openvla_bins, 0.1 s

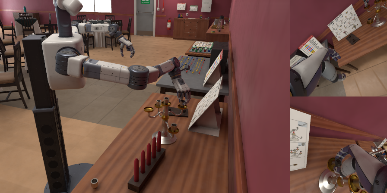R 218 30 1269, 0 91 41, 49 36 -79, 22, tips 12 26 124, 24 64 125, 6 63 126, -11 43 56, -22 41 51. L -141 -320 1714, -2 92 40, -97 -11 21, 55, tips 15 -12 125, 24 -82 125, 6 -82 126, -10 -40 66, -21 -39 59. Base. Camera 769, 2 -92 -40

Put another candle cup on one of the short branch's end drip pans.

128 128 128 127 142 135 20 128 128 128 128 128 128 128 128 128 128 128 128 128 128 128 128 128 128 128 128 128 147 128 128 128 128 128 128 128 128 128 128 128 128 128 128 128 128 128 128
